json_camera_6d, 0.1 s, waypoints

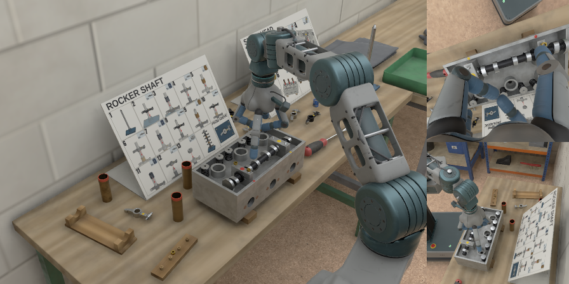R 129 -22 1315, 1 82 57, -97 -13 20, 2, tips 0 -11 126, 102 0 153, 0 11 126, -102 0 153. Base. Camera 908, -1 -82 -57
{"arm": {"position": [0.129, -0.022, 1.315], "rotation": [-0.240, 0.551, -0.799, -0.971, -0.129, 0.203], "gripper": 0.002, "thumb": [0.000, -0.011, 0.126], "index": [0.102, 0.000, 0.153], "middle": [0.000, 0.011, 0.126], "ring": [-0.102, 0.000, 0.153]}, "base": [0.000, 0.000, 0.000]}

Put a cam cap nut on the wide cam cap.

{"arm": {"position": [0.165, -0.026, 1.346], "rotation": [-0.175, 0.564, -0.807, -0.985, -0.091, 0.149], "gripper": 0.001, "thumb": [0.000, -0.011, 0.126], "index": [0.103, 0.000, 0.153], "middle": [0.000, 0.009, 0.125], "ring": [-0.102, 0.000, 0.153]}, "base": [0.000, 0.000, 0.001]}
